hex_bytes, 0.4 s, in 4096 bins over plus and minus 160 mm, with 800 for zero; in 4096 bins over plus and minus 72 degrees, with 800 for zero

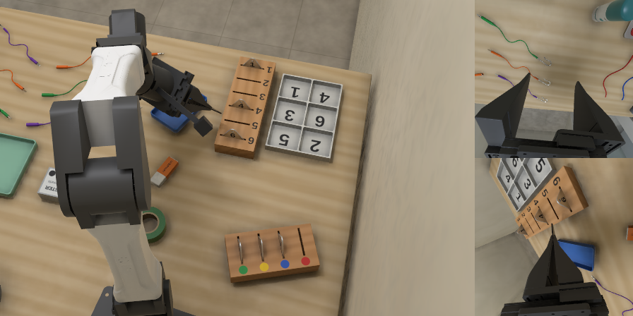R -55 795 567, 46 81 35, -47 56 -69, 1. L -593 777 711, 2 100 -1, -95 2 32, 75. Camera 890, 0 87 50, 100 0 0

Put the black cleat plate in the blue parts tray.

4817D091A8FA73B740FFF800800800800800800000
